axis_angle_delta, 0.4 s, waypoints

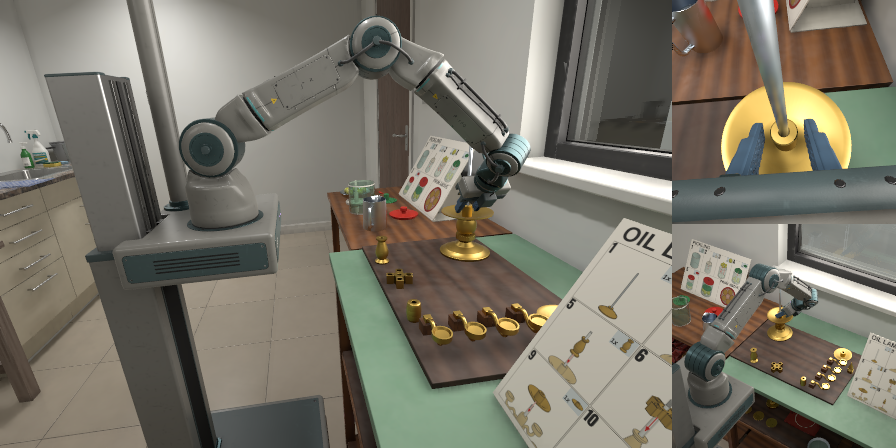R 672 71 144, 1 71 -71, 100 -1 0, 40. Base. Camera 224 -772 422, 10 94 -32, 99 -13 -6

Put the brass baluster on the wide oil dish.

position: 0.0 -1.4 1.4; rotation: 0.66 -0.51 -0.55 0.1
base: 0.0 0.0 0.0
